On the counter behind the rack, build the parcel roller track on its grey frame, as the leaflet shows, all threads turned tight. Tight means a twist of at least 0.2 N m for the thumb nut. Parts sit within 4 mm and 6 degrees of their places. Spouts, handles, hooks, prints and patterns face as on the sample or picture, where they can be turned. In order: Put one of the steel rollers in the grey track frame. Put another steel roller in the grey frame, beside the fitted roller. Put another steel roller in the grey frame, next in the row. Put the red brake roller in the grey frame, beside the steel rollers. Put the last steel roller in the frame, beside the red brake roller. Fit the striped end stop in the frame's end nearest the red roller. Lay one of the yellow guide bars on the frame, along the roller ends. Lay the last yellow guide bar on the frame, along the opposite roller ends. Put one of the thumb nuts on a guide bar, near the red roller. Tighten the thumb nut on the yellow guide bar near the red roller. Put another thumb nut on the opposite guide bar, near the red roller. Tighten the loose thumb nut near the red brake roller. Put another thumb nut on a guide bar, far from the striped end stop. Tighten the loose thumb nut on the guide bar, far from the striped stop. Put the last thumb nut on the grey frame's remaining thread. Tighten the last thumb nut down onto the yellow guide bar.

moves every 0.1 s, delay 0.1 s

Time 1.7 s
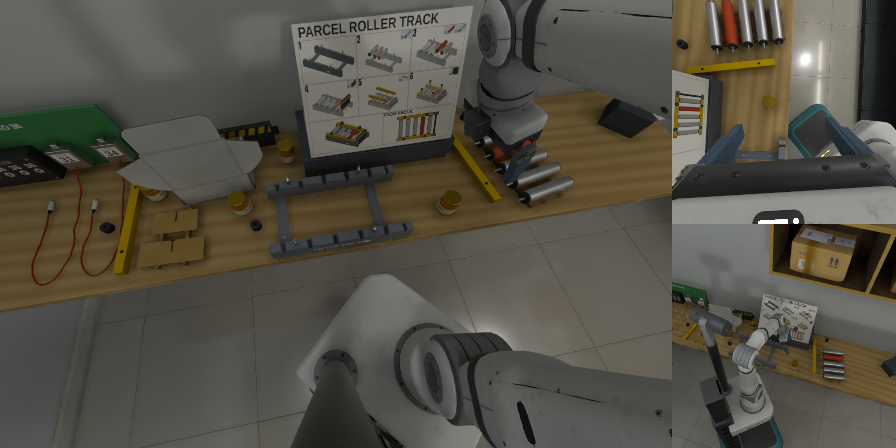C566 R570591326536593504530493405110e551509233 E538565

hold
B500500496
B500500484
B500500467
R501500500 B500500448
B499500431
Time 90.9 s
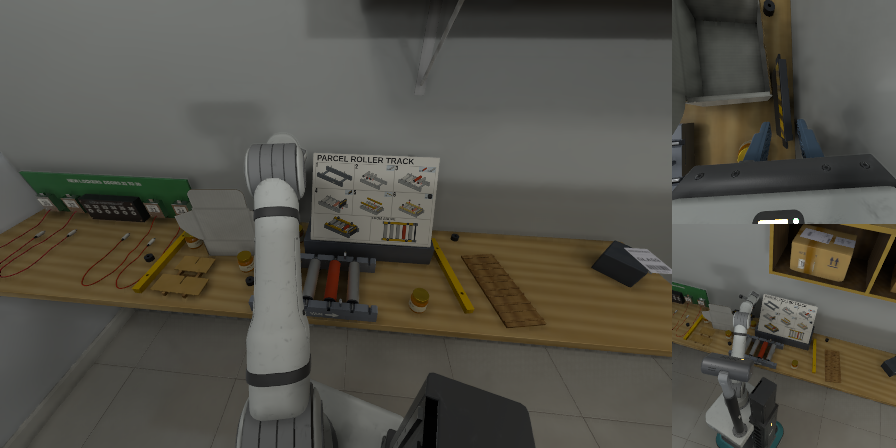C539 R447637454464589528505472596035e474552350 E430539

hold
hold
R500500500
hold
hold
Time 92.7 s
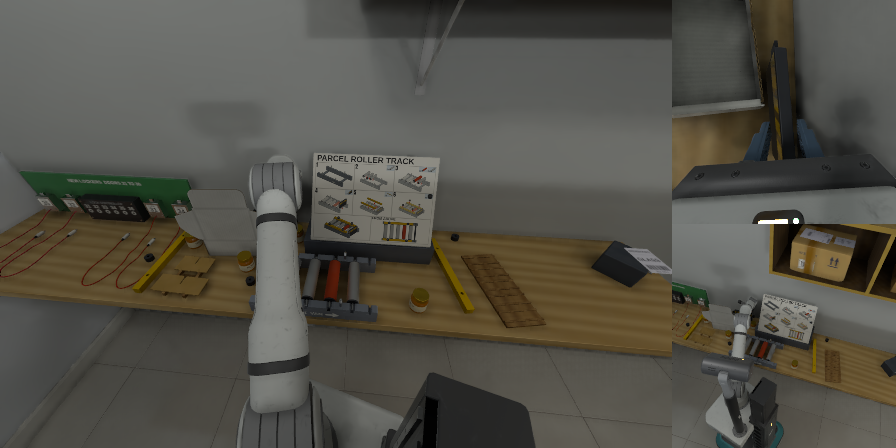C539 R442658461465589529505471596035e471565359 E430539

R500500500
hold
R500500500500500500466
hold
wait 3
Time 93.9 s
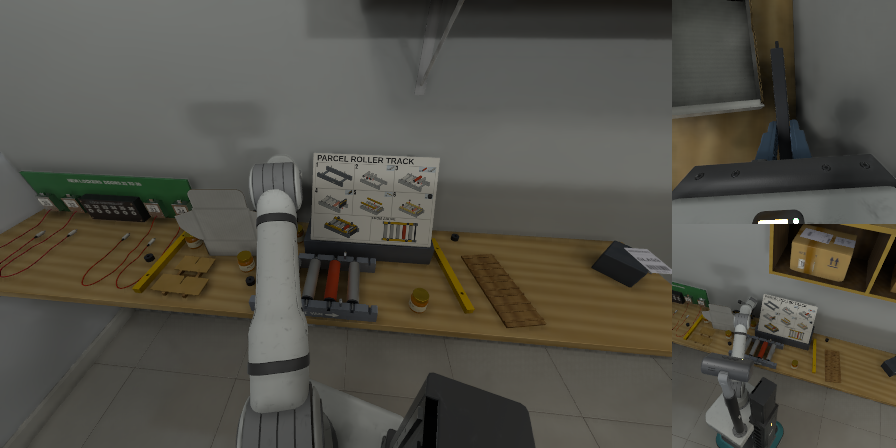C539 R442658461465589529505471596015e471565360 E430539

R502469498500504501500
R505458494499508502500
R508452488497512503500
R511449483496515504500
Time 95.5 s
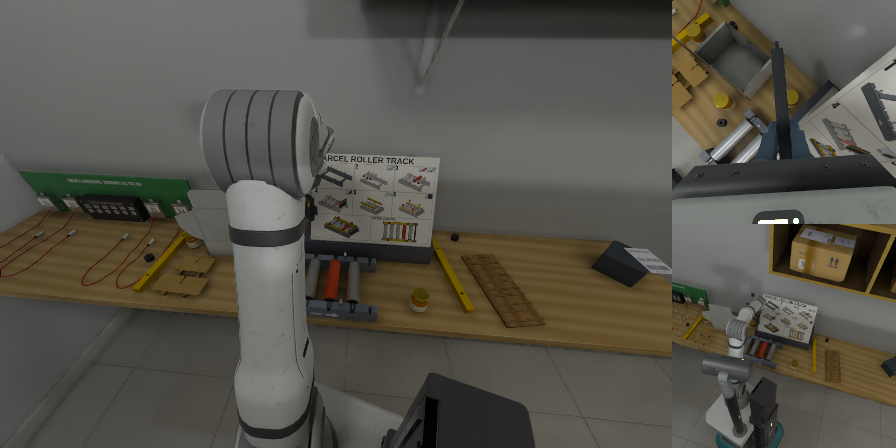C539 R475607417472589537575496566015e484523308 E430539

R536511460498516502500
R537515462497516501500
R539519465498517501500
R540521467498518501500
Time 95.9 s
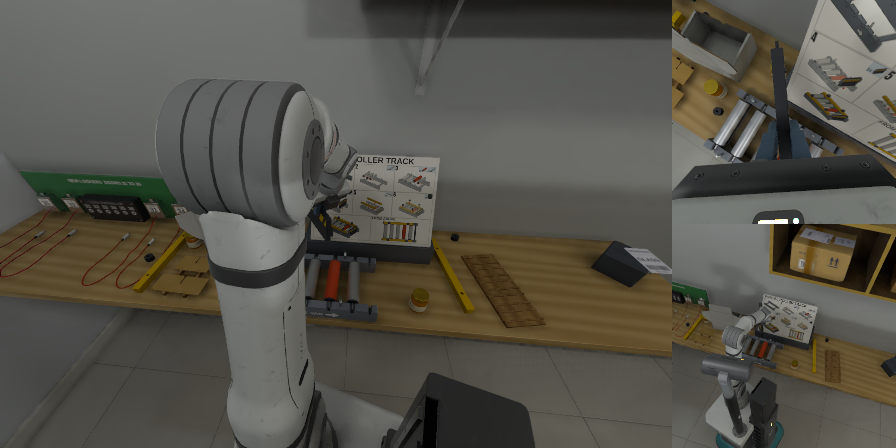C539 R491611400479589540589500546015e485519293 E430539

R541523469498518501500
R541525472499517500500
R542527472498518499500
R542527472496518499500
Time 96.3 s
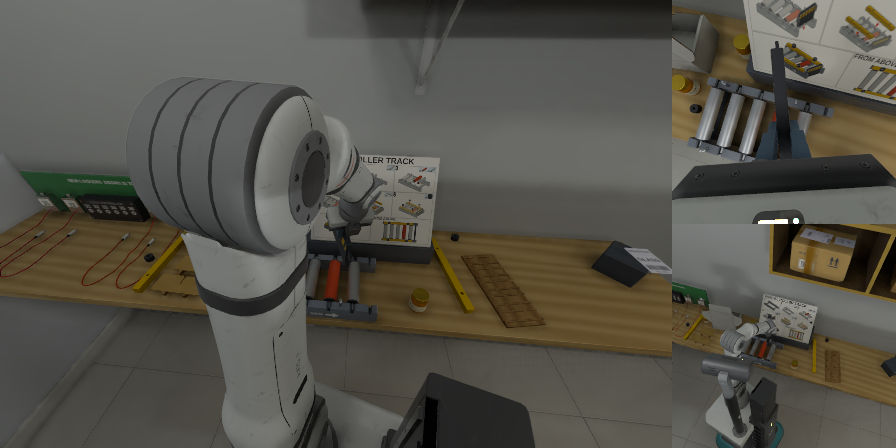C539 R509621386488590542598503521015e486519287 E430539

R539528474495518498500
R534530478494516498500
R521528486496510498500
R510524495498504499500
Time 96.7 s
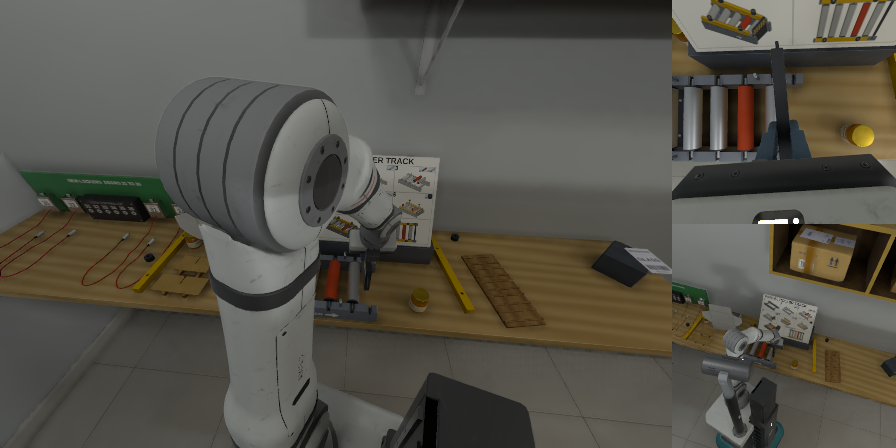C539 R525634374501593538600501494015e489519290 E430539

R503516499
R501508500
R500503500
hold
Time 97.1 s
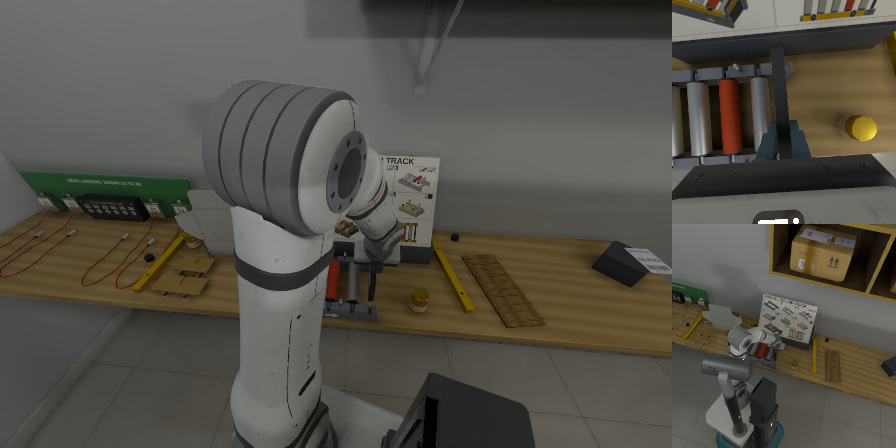C539 R528641372503593536600501491015e492520294 E430539

hold
R500499500
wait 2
R500504500500501500500
R500509499500502500500
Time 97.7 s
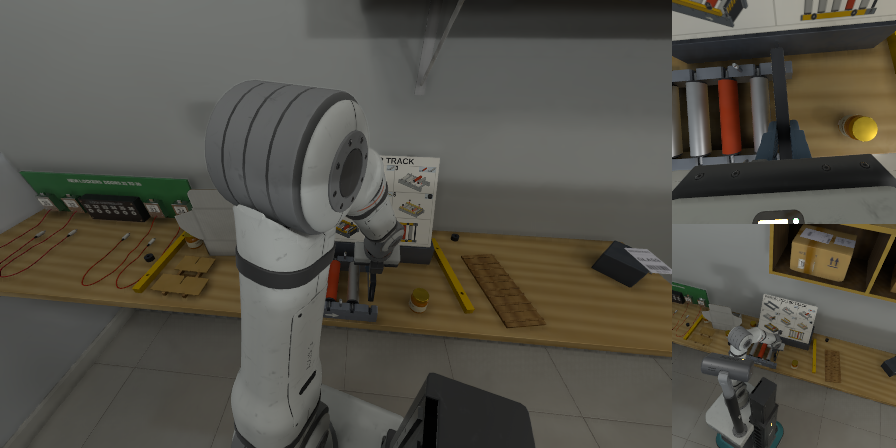C539 R528642373503593536600500491015e492520295 E430539

R500511500
R500510500
R500510500
R500510500
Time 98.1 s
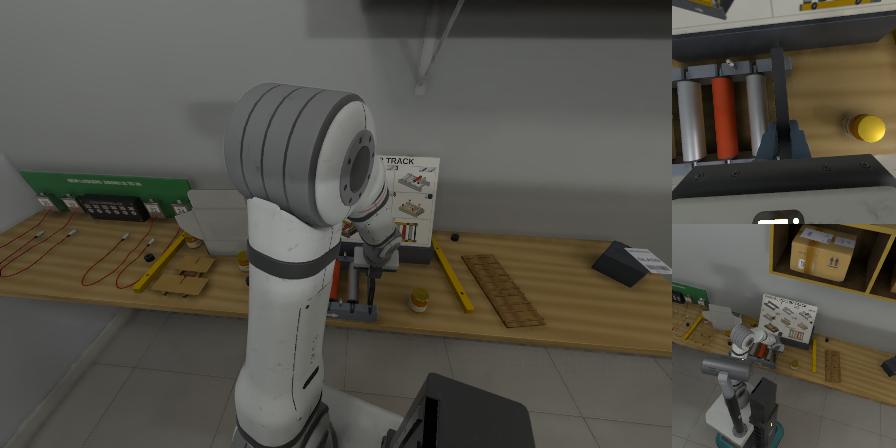C539 R528646372503593535599500489015e494521298 E430539

R500510500
R500510499
R500510499
R500510500
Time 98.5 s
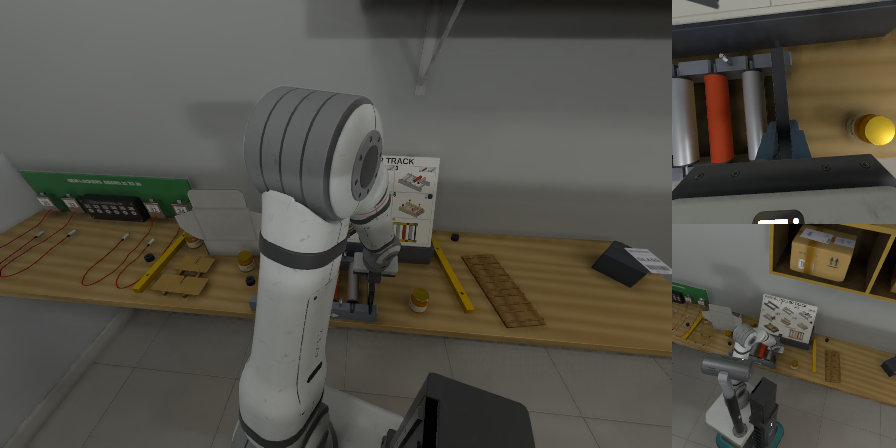C539 R528652372504593535599500489015e496523302 E430539

R500510500
R500510500
R500508500
R500505500
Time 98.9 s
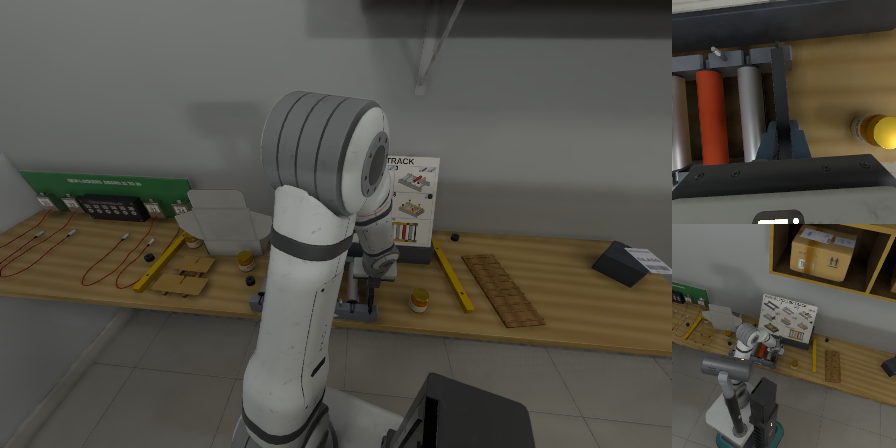C539 R528657372503593535599500489015e499524305 E430539

hold
R499502499
hold
hold
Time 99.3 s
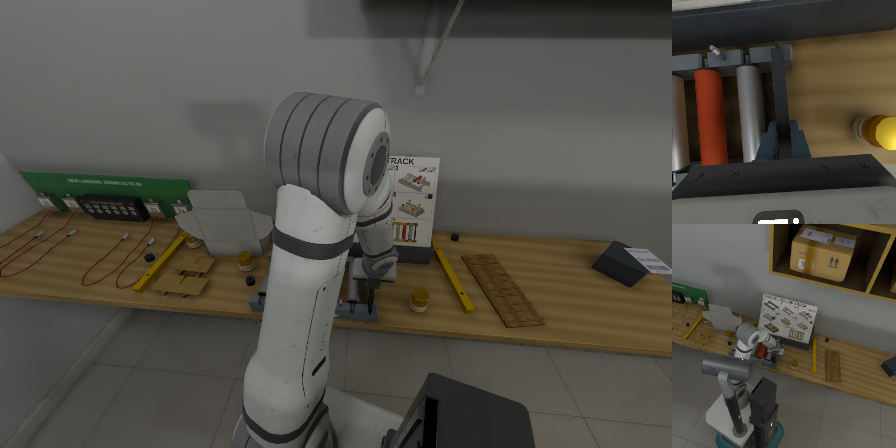C539 R528657372504593536599500489015e499524306 E430539

R500502500
hold
R500503501500500500519
hold
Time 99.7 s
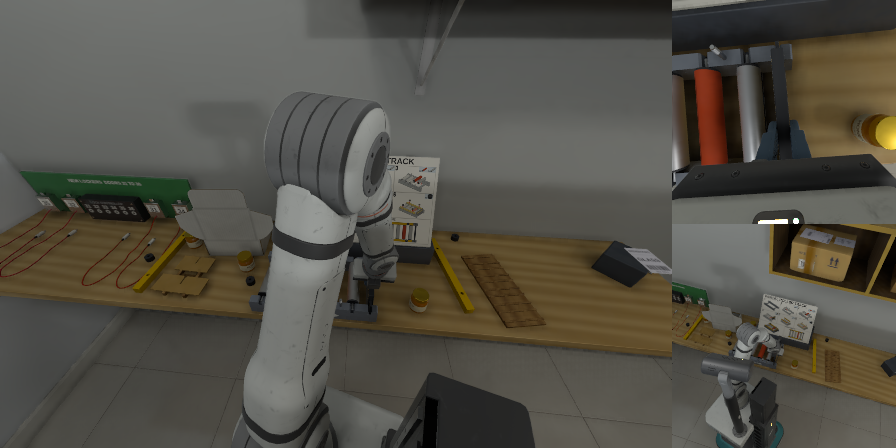C539 R528657372504593536599500489015e499524306 E430539

hold
R500501501
hold
hold
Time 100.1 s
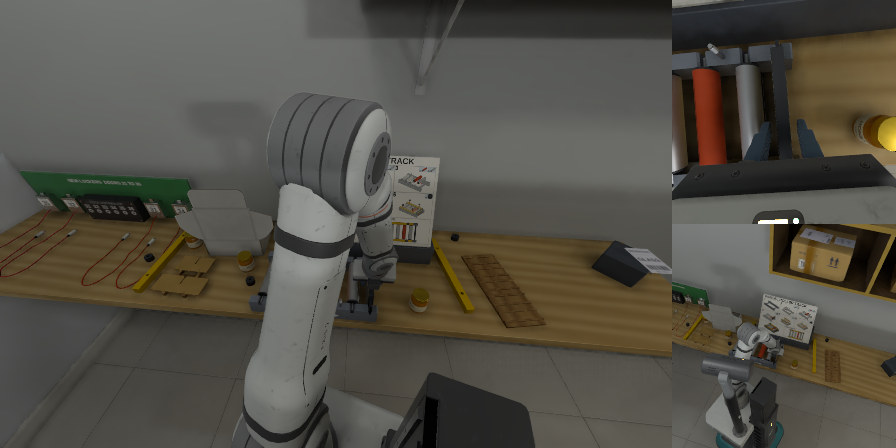C539 R528658372504593536599500489034e499525307 E430539

hold
hold
hold
R500496500500500500503
R500491500
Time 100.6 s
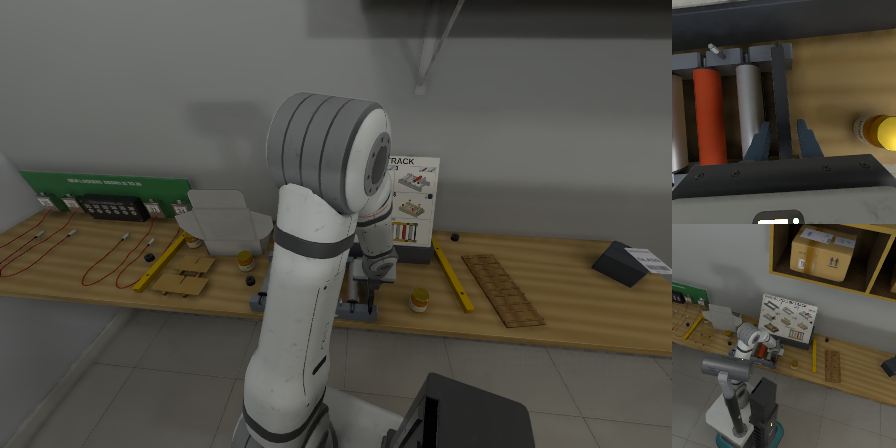C539 R528658372504593536599500489034e499525307 E430539

R500481500
R503473500
R512471504504499500500
R523474509508498500500
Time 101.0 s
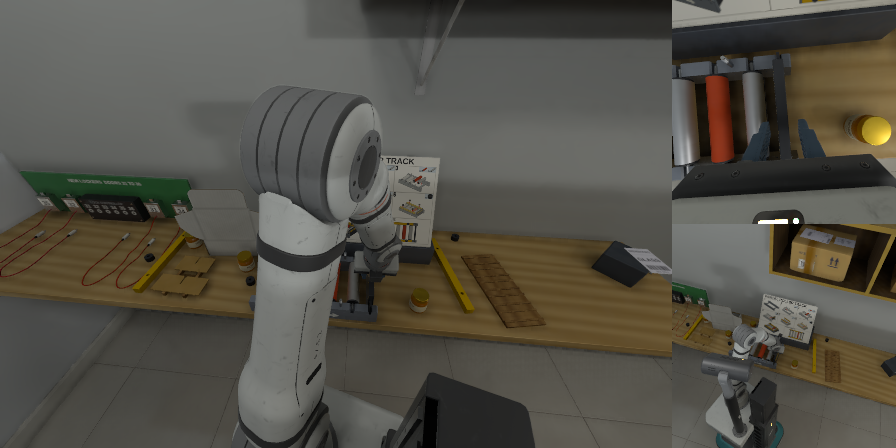C539 R529648373504593537599500490037e496522301 E430539

R530482512510498500500
R533490513510498500500
R538494515511497500500
R543496517512497500500
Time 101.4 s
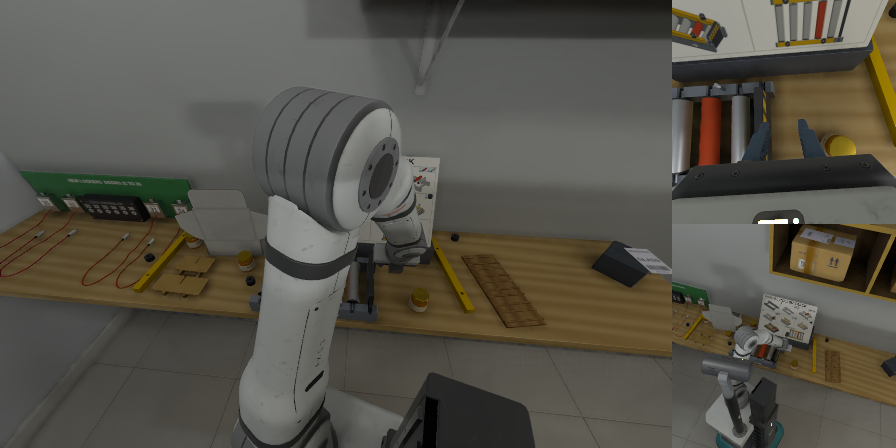C539 R542641378502587550600502493037e499522298 E430539

R548499517512496500500
R550504517511496499500
R551509515508497499500
R551513513505497499500
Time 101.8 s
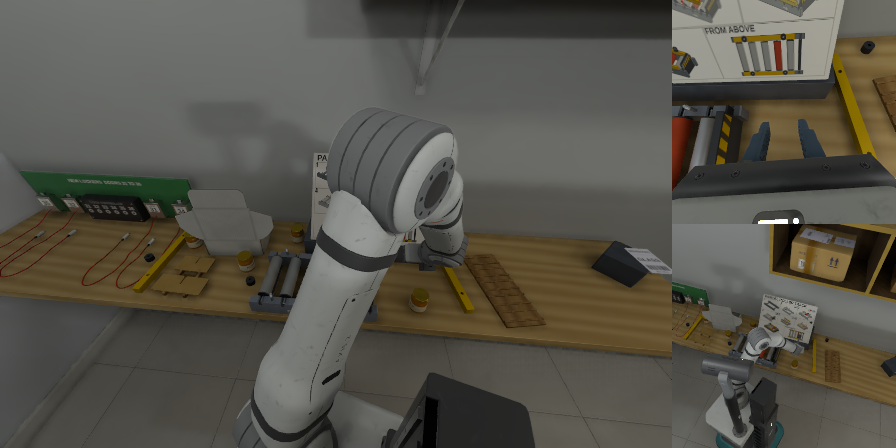C539 R564642385499577564600502499037e513528304 E430539

R550517511501496499500
R549520509498496498500
R547521507496497498500
R542520506495498499500
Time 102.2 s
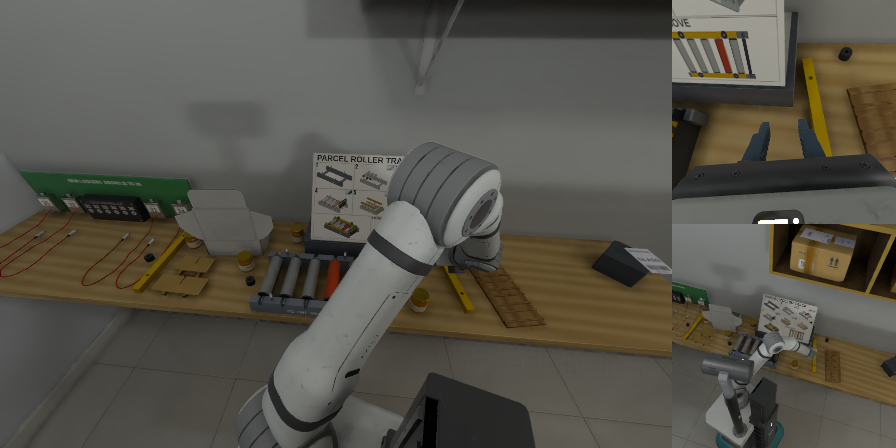C539 R585650389496577564600501505037e530539311 E430539

R534516505496499499500
R524512504497499499500
R514507502498499499500
R507503501
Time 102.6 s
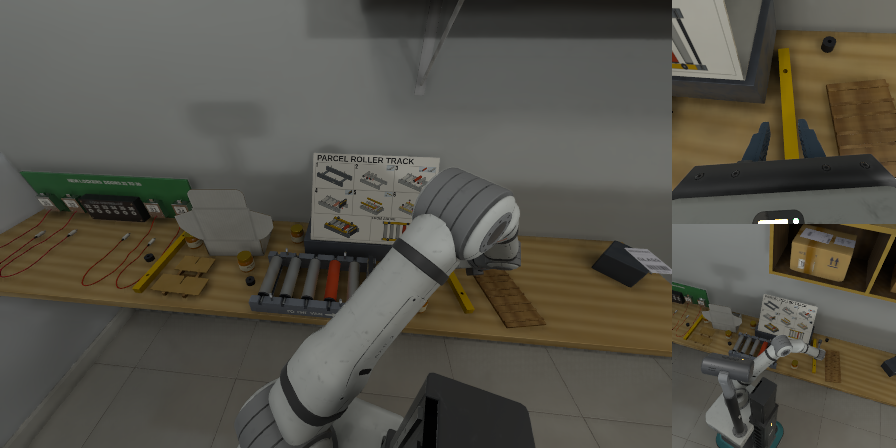C539 R599657391495580559600501507037e541549316 E430539

R503501500
hold
hold
hold
hold
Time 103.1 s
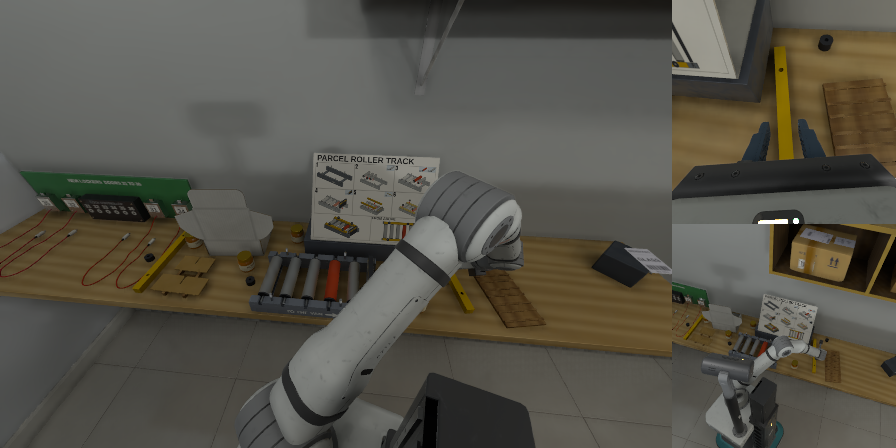C539 R600658391495581559600500507037e542551316 E430539

R499504504
R499510508
R499517512500501500500
R499521515
R498522516
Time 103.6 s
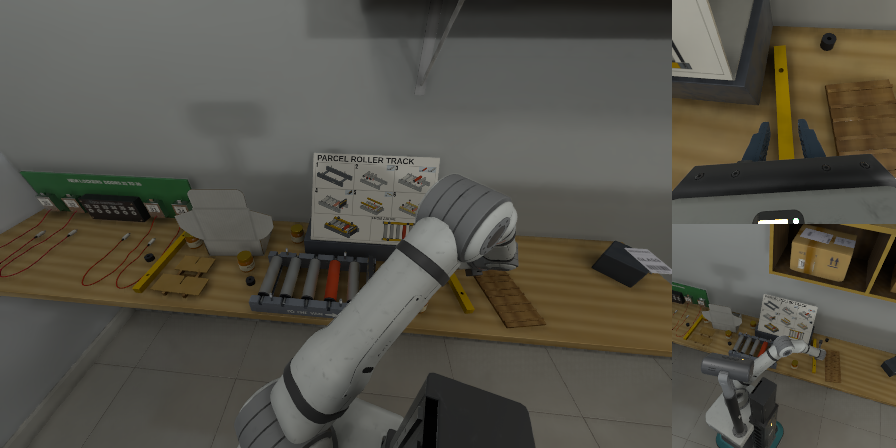C539 R600662394496581559600500507037e543553319 E430539

R498520515
R499516511
R500511508
R500506506
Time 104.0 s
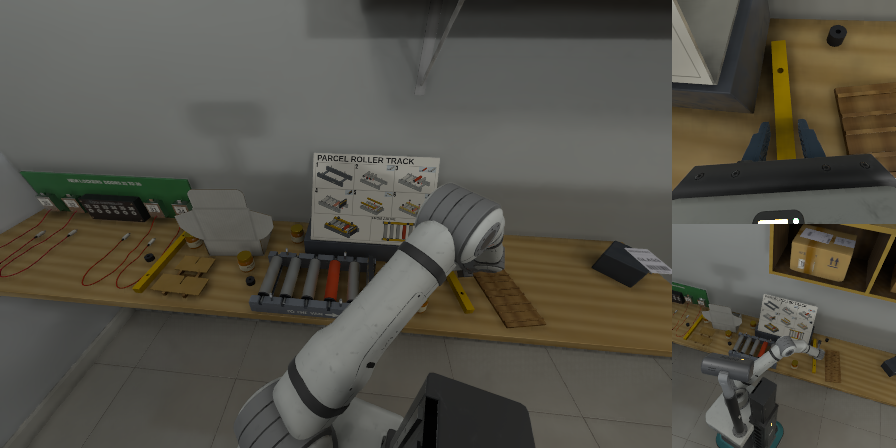C539 R599671400496581559600500506037e546560324 E430539

R499504503
hold
R500500500
hold
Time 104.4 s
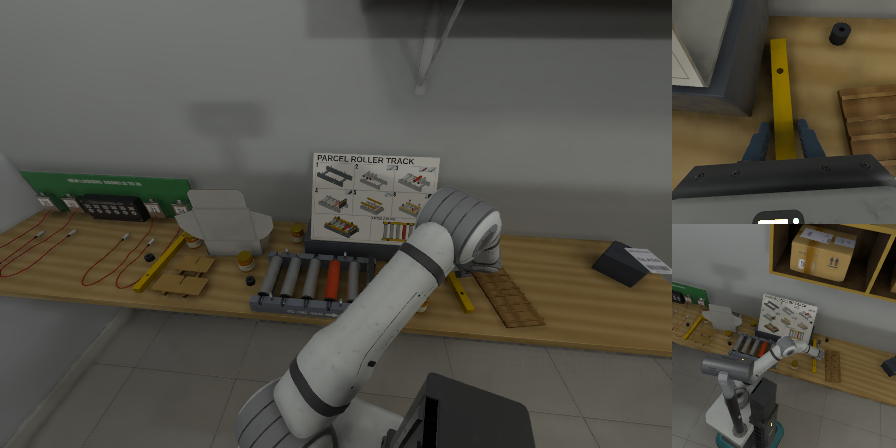C539 R599673402496581559600500507037e546562326 E430539

hold
R500500500500500500463
hold
hold
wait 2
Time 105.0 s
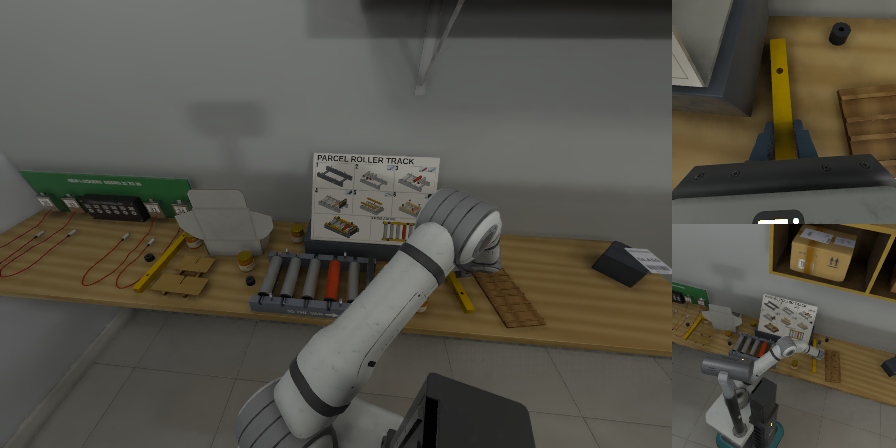C539 R599673402496581559600500507024e546562326 E430539

hold
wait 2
R500492500
R500483499
R502472493500499499500
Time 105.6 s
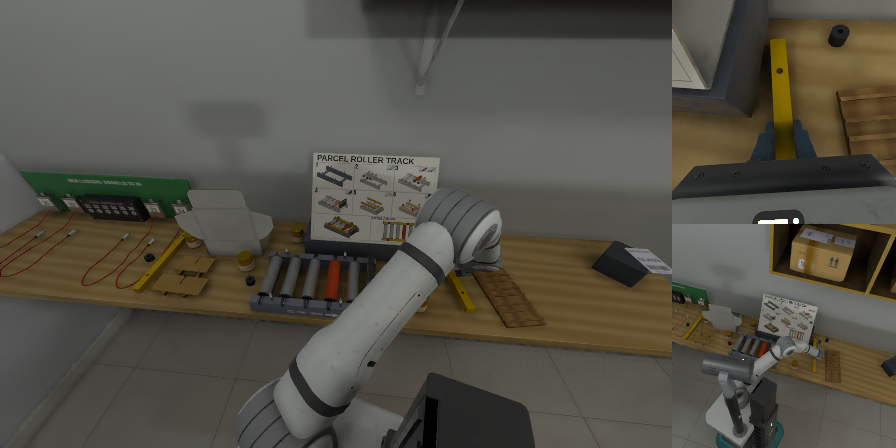C539 R599671402496581559600500506023e546561325 E430539

R504464485500498499500
R506459474501497500500
R505460466501495500500
R501461463501493500500
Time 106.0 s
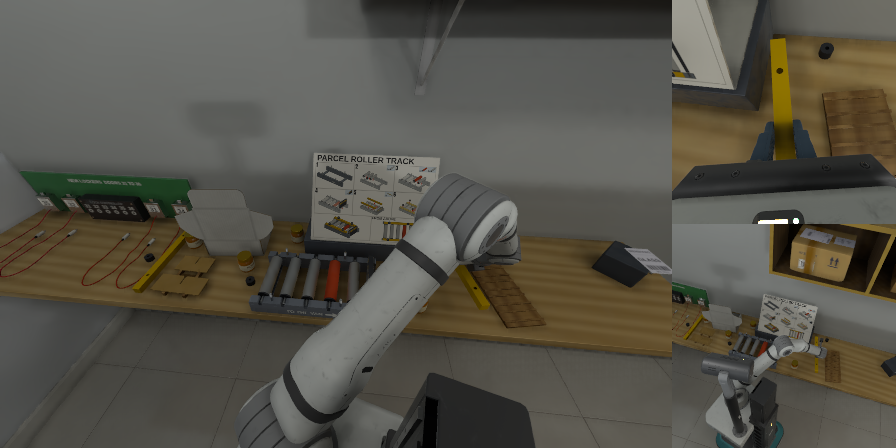C539 R601655393495580560599499510023e543552319 E430539

R495462463501491500500
R485462465501489500500
R474465470501487500500
R460473483500484500500
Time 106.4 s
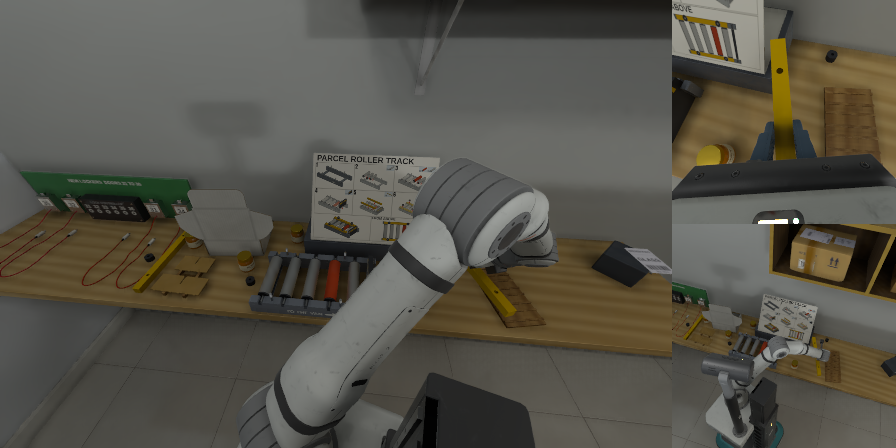C539 R597639378486579560597499524023e537542307 E430539

R450483495499483500500
R445491504499483500500
R443495509499483500500
R444498511499483500500
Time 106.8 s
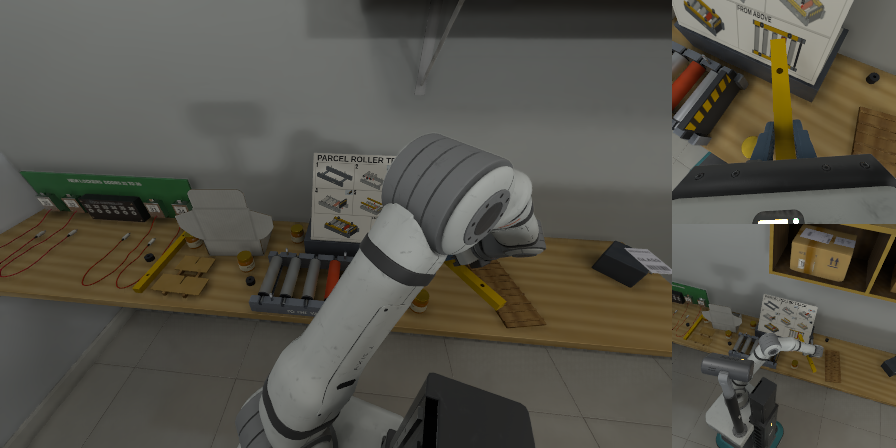C539 R579632376474579555590498544023e527534303 E430539

R444500512499484501500
R445500512499485501500
R445499513499485500500
R446499513500484500500
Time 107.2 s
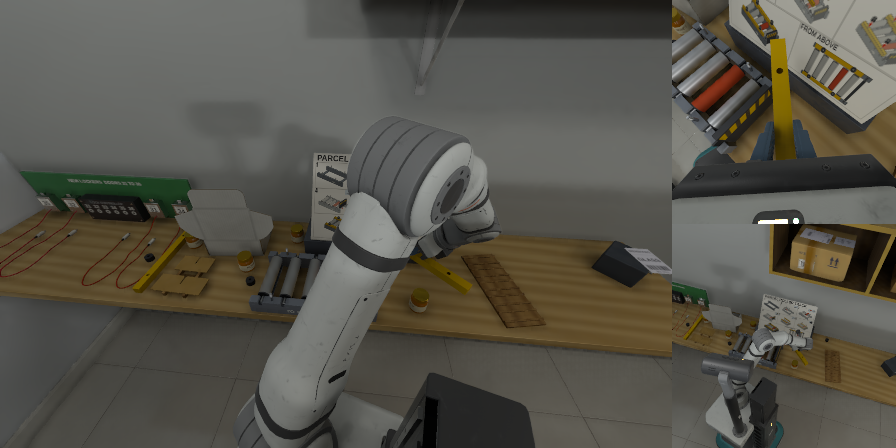C539 R552632382461580545575499567023e518530306 E430539

R446500512500484500500
R447501512500485500500
R446501512499485500500
R446501512499485500500
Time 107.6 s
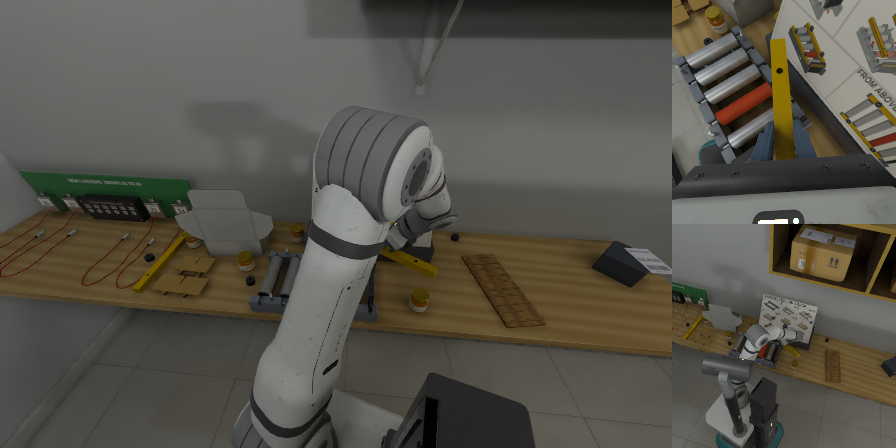C539 R528632388452581534557499582023e510528309 E430539

R447501512500485501500
R447502511500485501500
R447503511500485500500
R447503512500485500500
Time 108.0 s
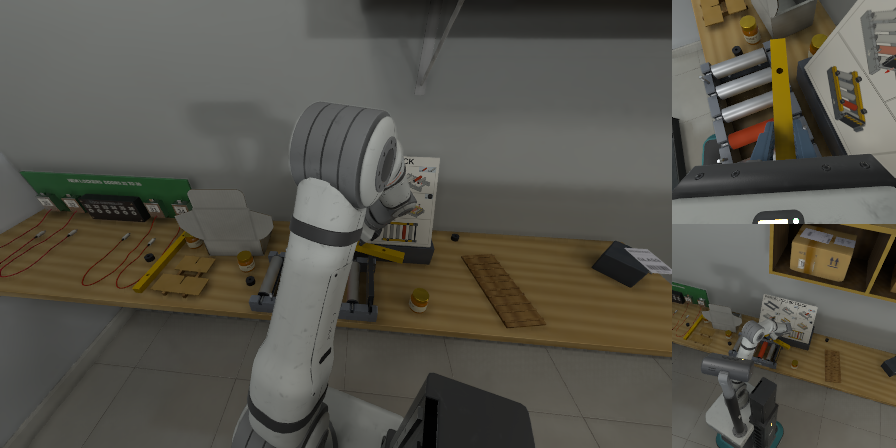C539 R507633392446581523539500592023e503528314 E430539

R449504512500485500500
R453509511500486500500
R459514509500488501500
R474517506501492501500
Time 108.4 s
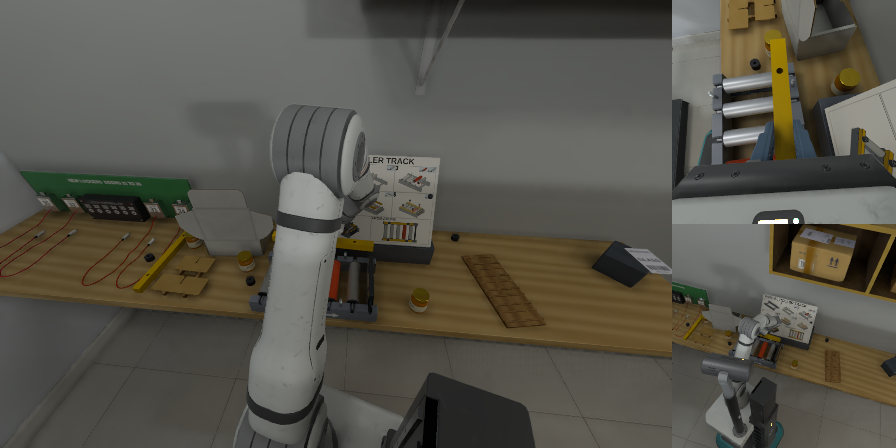C539 R483637398442581508515500599023e496531321 E430539

R489518503
R498514501500499500500
R500508500
hold
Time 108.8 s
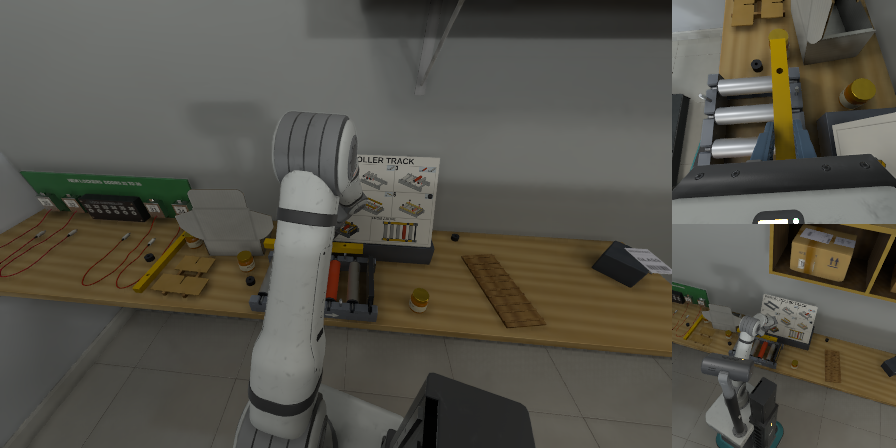C539 R478644399441581505509500600023e494534328 E430539

hold
hold
R501504505
R502508511
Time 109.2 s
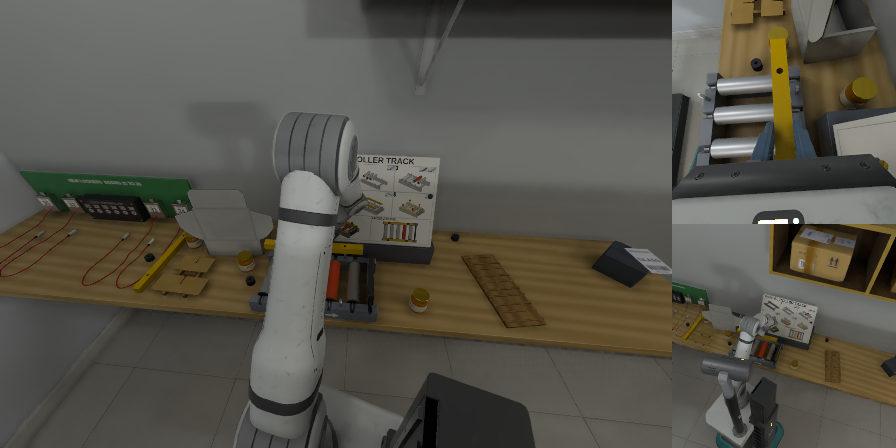C539 R478644399441581506510500600023e494534328 E430539

R502510515500501500500
R502509515
R502507510
R501505504
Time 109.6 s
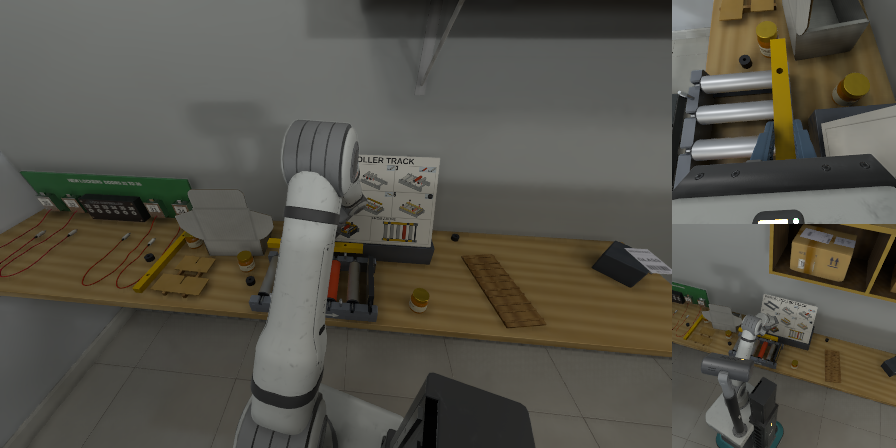C539 R478648405441581506510500599023e495538334 E430539

hold
R500500499
hold
hold
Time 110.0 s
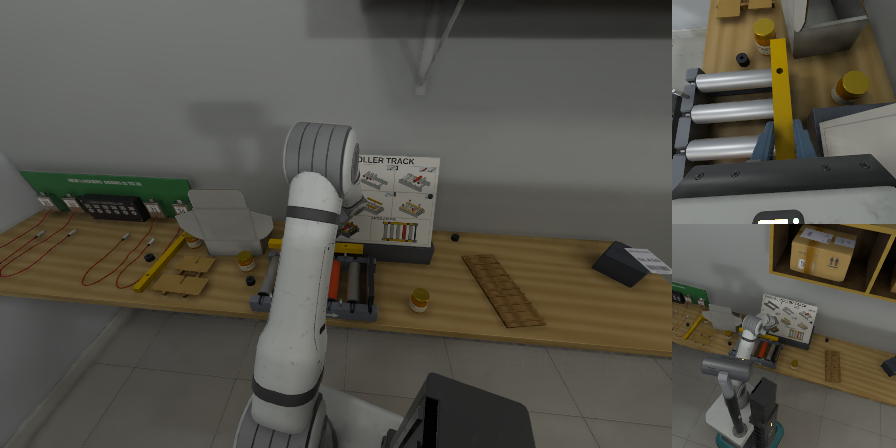C539 R479650406442581506510500599023e496539335 E430539

R500502500500500501500
R500506500
R501508500
R501508500
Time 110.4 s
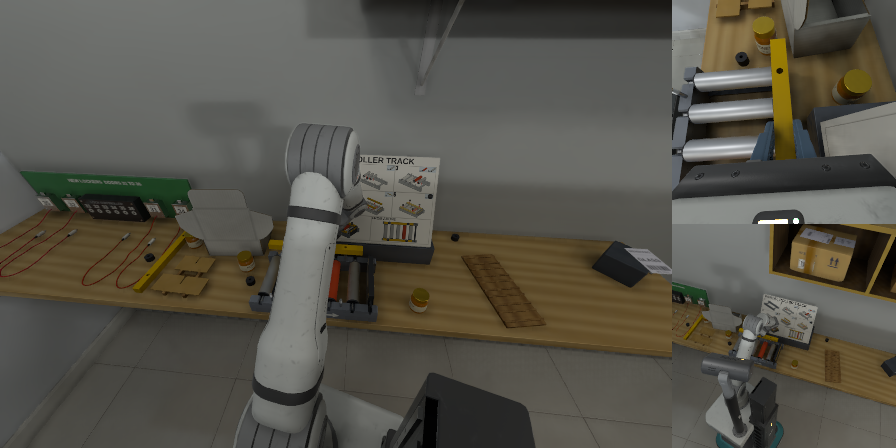C539 R479652406441580506510500599023e496540336 E430539

R500507500
R500507500
R500506500
R500504500
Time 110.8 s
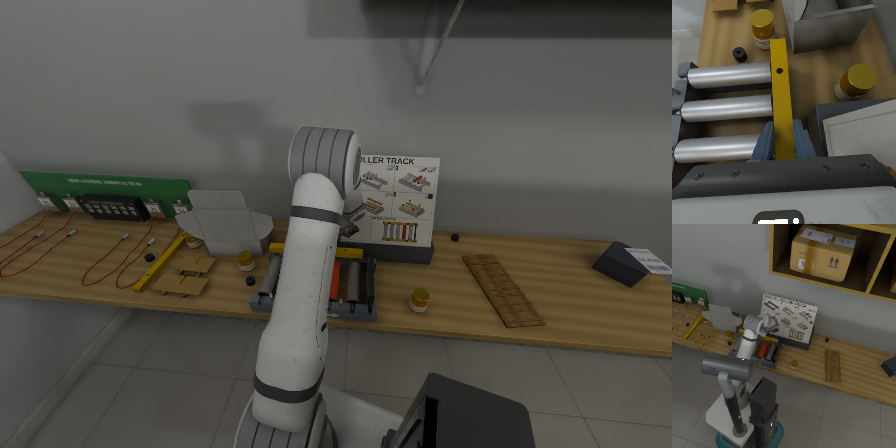C539 R479656406441580506510500599023e497542338 E430539

hold
hold
hold
R500502500
R500504500
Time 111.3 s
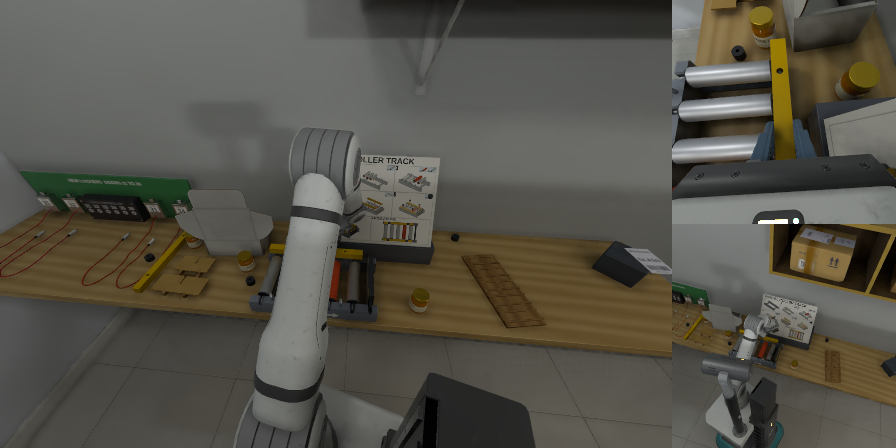C539 R479657406441580506510500599023e497542339 E430539

R500505500
R501505499
R501505499
R500503500
